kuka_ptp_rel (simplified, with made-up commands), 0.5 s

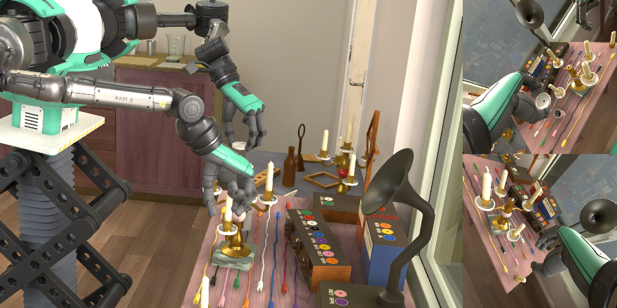R joints 104 79 -108 116 84 -47 1, 474 -272 264, -3 -7 -100, 80 60 -7, 34, tips 15 22 125, 24 72 126, 7 71 126, -10 40 66, -21 40 60. L joints 100 41 -98 123 54 -66 67, 451 16 301, 1 0 -100, -91 42 -1, 35, tips 15 -21 124, 24 -71 125, 6 -71 125, -10 -43 56, -22 -42 51. Torso joints 246. Base. Camera 646 -1237 703, -16 93 -32, 98 19 6

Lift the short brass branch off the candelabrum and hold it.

R: PTP_REL {A1 2.19, A2 -9.64, A3 3.98, A4 -5.09, A5 14.75, A6 -7.26, A7 -19.69}
R: GRIP(34.0)
L: PTP_REL {A1 -3.37, A2 15.82, A3 -5.04, A4 7.73, A5 -9.63, A6 -0.03, A7 6.63}
L: GRIP(20.0)
